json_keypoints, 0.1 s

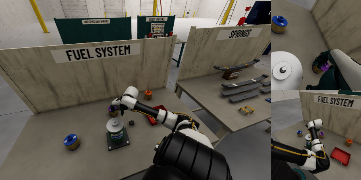R 445 -406 229, 0 -1 -100, 99 14 0, 53, tips 15 13 124, 23 81 125, 6 80 125, -10 40 66, -22 39 59. Base. Camera 43 -76 806, 48 -64 -60, -80 -60 0
{"arm": {"points": [444.8, -405.4, 348.7, 408.8, -411.6, 228.8, 480.6, -401.3, 228.6], "thumb": [14.9, 12.9, 124.5], "index": [23.2, 80.6, 125.4], "middle": [6.0, 80.3, 124.8], "ring": [-9.9, 39.9, 66.4], "little": [-21.7, 38.9, 59.3]}, "base": [0.0, 0.0, 0.000]}

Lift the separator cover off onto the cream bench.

{"arm": {"points": [439.1, -368.8, 385.3, 402.6, -369.1, 265.4, 475.1, -370.2, 265.2], "thumb": [15.1, 12.5, 124.5], "index": [23.2, 81.2, 125.4], "little": [-21.5, 38.9, 59.5]}}
